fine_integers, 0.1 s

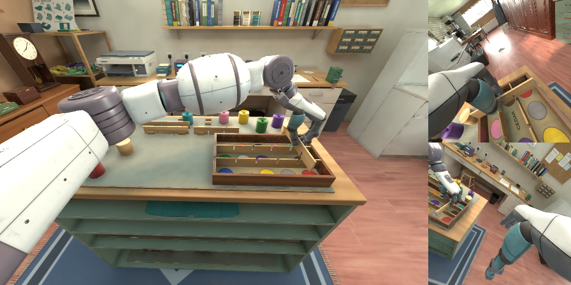R 511 -557 336, 0 0 -100, 100 0 0, 119, tips 21 -14 152, 30 130 154, 6 130 155. L 709 -253 106, -2 -7 -100, -6 100 -7, 1, tips 21 -46 153, 29 -67 155, 6 -68 154. Base. Head 4 38. Camera 262 6 429, 79 6 -61, 7 -100 0
51135,-55677,33597,22216,22212,0,11900,2130,-1362,15190,2993,12961,15359,576,13027,15451,70931,-25282,10591,855,-31132,1119,61,2129,-4643,15262,2933,-6724,15452,552,-6764,15401,0,0,0,699,6568

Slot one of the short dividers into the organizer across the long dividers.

51127,-55671,33601,22216,22212,0,11900,2125,-1353,15192,2996,12954,15362,572,13023,15453,70973,-25314,10121,697,-31042,1346,0,2268,-5493,15030,2912,-6113,15242,581,-6413,15242,2,9,-1,669,6568
